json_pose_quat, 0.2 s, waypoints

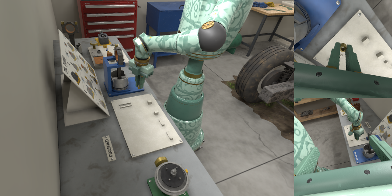R 365 -48 450, -17 90 -40, 98 21 6, 110. L 389 314 83, 2 0 -100, -74 67 -1, 13. Base. Camera 460 1061 612, -12 -77 -63, -99 9 8
{"right": {"position": [0.365, -0.048, 0.450], "rotation": [0.413, -0.512, -0.660, -0.363], "gripper": 0.110}, "left": {"position": [0.389, 0.314, 0.083], "rotation": [0.009, -0.406, 0.914, -0.004], "gripper": 0.013}, "base": [0.000, 0.000, 0.000]}

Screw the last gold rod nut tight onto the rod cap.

{"right": {"position": [0.365, -0.049, 0.450]}, "left": {"position": [0.396, 0.300, 0.129], "rotation": [0.007, -0.397, 0.918, -0.002], "gripper": 0.000}}
